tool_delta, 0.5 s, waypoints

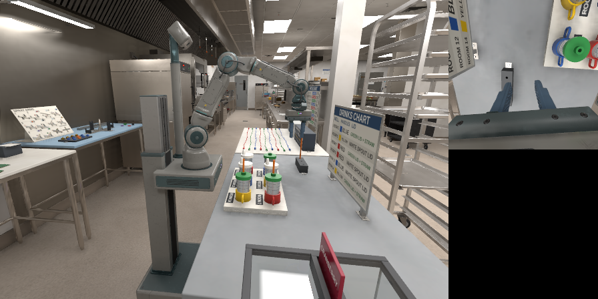R 347 220 1083, 0 100 0, -100 0 -1, 40. Base. Camera 422, 0 26 97, 100 0 0

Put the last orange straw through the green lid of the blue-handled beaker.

R361421517500500495500 B500500500
